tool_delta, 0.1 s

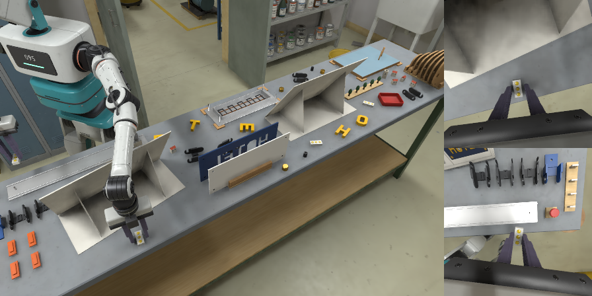R -777 827 773, 0 100 0, -94 0 -33, 21. L -279 915 495, 0 100 0, 91 0 41, 36. Base. Camera 940, 0 71 70, 100 1 0

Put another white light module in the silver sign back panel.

R500500500500500500479 L500500503500500500500 B500500500
